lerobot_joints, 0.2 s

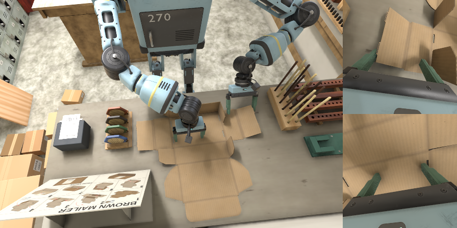R joints 86 -1 -99 59 -106 71 -119, 527 34 16, 14 1 -99, 6 -100 0, 106. L joints 56 65 -81 126 16 -63 82, 419 290 27, 63 0 -78, 4 -100 3, 108. Torso joints 503. Base. Camera 838 -39 840, -47 0 -89, 8 100 -4
{"right_j1.pos": 86.2, "right_j2.pos": -1.1, "right_j3.pos": -99.3, "right_j4.pos": 58.9, "right_j5.pos": -105.7, "right_j6.pos": 70.9, "right_j7.pos": -118.9, "right_grip.pos": 96, "left_j1.pos": 56.1, "left_j2.pos": 65.1, "left_j3.pos": -81.0, "left_j4.pos": 125.9, "left_j5.pos": 16.1, "left_j6.pos": -62.7, "left_j7.pos": 81.6, "left_grip.pos": 99, "t1.pos": 503.2, "forward.pos": 0.0, "left.pos": 0.0, "turn_left.pos": 0.0}

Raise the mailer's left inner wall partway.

{"right_j1.pos": 85.3, "right_j2.pos": -1.6, "right_j3.pos": -99.9, "right_j4.pos": 57.7, "right_j5.pos": -106.0, "right_j6.pos": 70.1, "right_j7.pos": -119.8, "right_grip.pos": 97, "left_j1.pos": 57.4, "left_j2.pos": 64.6, "left_j3.pos": -80.1, "left_j4.pos": 127.6, "left_j5.pos": 18.0, "left_j6.pos": -65.3, "left_j7.pos": 80.9, "left_grip.pos": 99, "t1.pos": 502.2, "forward.pos": -0.1, "left.pos": -0.1, "turn_left.pos": 0.0}
